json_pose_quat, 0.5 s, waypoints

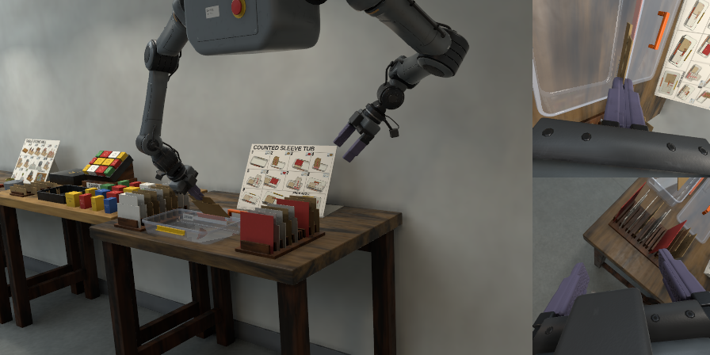R 389 71 1141, -39 56 -73, 53 79 32, 94. L 227 617 960, 66 10 -75, 74 10 67, 0. Base. Camera -917 -1040 1398, 65 73 -19, 74 -67 -6
{"right": {"position": [0.389, 0.071, 1.141], "rotation": [0.272, -0.218, -0.906, -0.242], "gripper": 0.094}, "left": {"position": [0.227, 0.617, 0.960], "rotation": [0.231, 0.614, 0.704, 0.271], "gripper": 0.000}, "base": [0.000, 0.000, 0.000]}

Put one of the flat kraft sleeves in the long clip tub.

{"right": {"rotation": [0.272, -0.219, -0.905, -0.242]}, "left": {"position": [0.228, 0.619, 0.912]}}
